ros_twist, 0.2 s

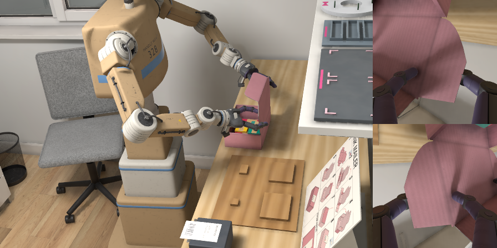R 519 -201 157, 81 50 -30, -45 86 23, 55, tips 0 -36 146, 0 36 146. L 545 44 160, 73 -60 -31, 53 80 -29, 56, tips 0 36 146, 0 -36 146. Base. Camera 605 -1793 1140, -19 83 -53, 98 16 -11

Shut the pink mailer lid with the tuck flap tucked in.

right_twist: {linear: {x: -0.040, y: -0.002, z: 0.009}, angular: {x: 0.34, y: 0.44, z: -0.89}}
right_gripper: {position: 0.055}
right_thumb: {thumb_x: 0.000, thumb_y: 0.000, thumb_z: 0.000}
right_index: {index_x: 0.000, index_y: 0.000, index_z: 0.000}
left_twist: {linear: {x: -0.027, y: 0.003, z: 0.009}, angular: {x: -0.23, y: 0.40, z: 0.54}}
left_gripper: {position: 0.055}
left_thumb: {thumb_x: 0.000, thumb_y: 0.000, thumb_z: 0.000}
left_index: {index_x: 0.000, index_y: 0.000, index_z: 0.000}
cmd_vel: {linear: {x: 0.000, y: 0.000}, angular: {z: 0.00}}
